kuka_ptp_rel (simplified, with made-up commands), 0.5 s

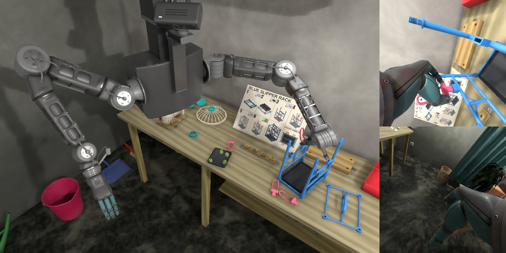R joints 20 134 -67 144 0 -12 106, 288 -446 250, 0 0 -100, 100 0 0, 96, tips 15 -12 123, 21 106 124, 4 106 125, -13 107 122. L joints 91 47 -122 66 80 -109 96, 465 512 202, -66 -5 -75, 5 -100 2, 18, tips 16 -25 124, 16 -70 125, 6 -45 63, -11 -43 55. Torso joints 459. Base. Camera 945 -468 1078, -66 40 -63, 54 84 -3

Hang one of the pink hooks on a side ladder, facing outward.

R: PTP_REL {A1 0.04, A2 0.01, A3 -0.07, A4 -0.01, A5 -0.04, A6 0.03, A7 -0.01}
L: PTP_REL {A1 -0.68, A2 -0.11, A3 0.08, A4 -0.33, A5 -0.09, A6 0.50, A7 0.10}
L: GRIP(2.7)
